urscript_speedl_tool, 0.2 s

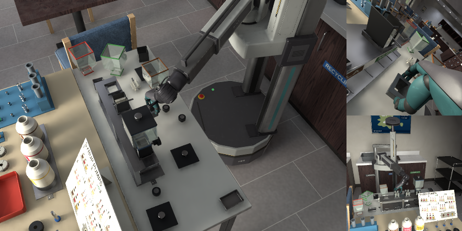R -105 1214 958, 0 100 0, -53 0 85, 53, tips 15 15 122, 24 84 123, 7 83 123, -8 28 65, -17 31 56. Base. Camera 1322, -1 80 60, 100 1 0

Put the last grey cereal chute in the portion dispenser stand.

speedl(in_tool([0.029, 0.151, -0.188, 0.00, 0.00, 0.09]), a=5)
rq_move(152)
set_thumb([0.007, 0.047, -0.016])
set_index([-0.003, -0.020, 0.000])
set_middle([-0.004, -0.025, -0.007])
set_ring([-0.002, 0.004, -0.005])
set_little([0.000, 0.000, 0.000])
set_base([0.000, 0.000, 0.00])
